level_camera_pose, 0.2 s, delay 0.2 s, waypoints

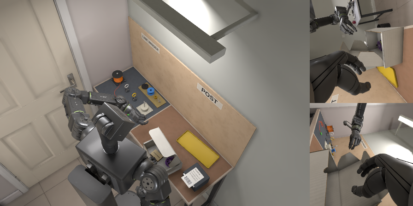R -16 1482 655, 52 55 66, -29 -62 73, 29, tips 13 19 105, 20 60 105, 6 61 106, -8 33 55, -18 33 50. L -71 1457 940, 85 51 15, -22 8 97, 26, tips 13 -20 104, 20 -58 105, 5 -59 105, -8 -33 55, -18 -33 50. Base. Camera 1644, -1 81 59, 100 1 0
R496870414552555566471438573029t500500500i500500500m500500500r500500500l500500500 L482864485585551515478508597026t500500500i500500500m500500500r500500500l500500500 B500500500

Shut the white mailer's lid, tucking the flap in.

R504868404564540566440471575030t500500499m500501500r500500499 L476867466596524515486493599028t500501500i500498500m500499500r500500501
